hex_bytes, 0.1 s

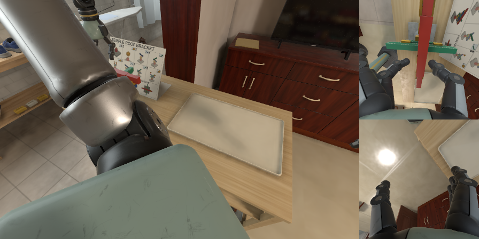R 493 305 135, 0 100 0, -42 0 91, 126, tips 0 -75 145, 23 74 147, 0 74 147, -23 74 147. L -320 290 611, -1 100 -1, 46 2 89, 40, tips 0 29 145, 23 -102 129, 0 -28 146, -23 -101 131. Base. Head 65 48. Camera 599, 0 75 67, 100 0 0

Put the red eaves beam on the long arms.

80080080080080080000080080080080080080080080080080080080082273279C8008008009108008288008008008008007D7800800800800800800800800800
